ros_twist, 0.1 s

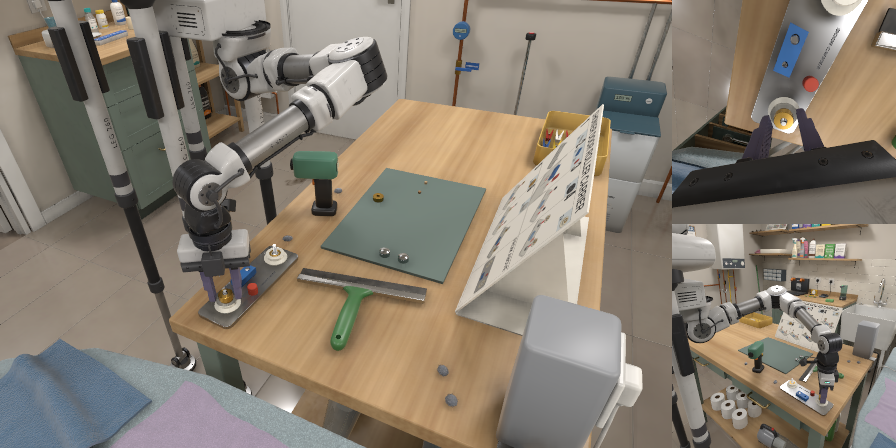R 478 -430 47, 0 0 -100, 82 57 0, 35. Base. Camera 964 -861 628, -41 70 -58, 88 48 -3

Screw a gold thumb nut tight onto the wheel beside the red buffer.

twist: {linear: {x: 0.000, y: 0.000, z: 0.000}, angular: {x: -0.01, y: 0.00, z: 2.10}}
gripper: {position: 0.035}
cmd_vel: {linear: {x: 0.000, y: 0.000}, angular: {z: 0.00}}
